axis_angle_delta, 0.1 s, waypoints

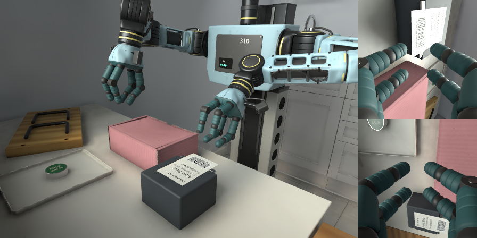R 609 -23 189, 28 0 -96, -96 0 -28, 16, tips 19 -16 131, 19 16 131, -19 16 131, -19 -16 131. L 504 193 116, 78 0 -63, 63 1 78, 26, tips 19 22 130, 19 -20 129, -19 -20 129, -19 21 129. Base. Camera 936 524 348, -66 -67 -33, -71 70 0

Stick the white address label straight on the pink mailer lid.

right position: -3.2 1.6 1.2; rotation: -0.01 0.99 0.13 6.1; gripper: 1.6; index: 0.0 0.0 0.1; middle: 0.0 0.0 0.1; ring: 0.0 0.0 0.0
left position: 1.6 1.8 -3.7; rotation: 0.08 -1.00 0.00 3.8; gripper: 3.7; thumb: 0.0 0.4 0.2; index: 0.0 -0.7 0.2; middle: 0.0 -0.7 0.2; ring: 0.0 0.6 0.2
base: 0.0 0.0 0.0
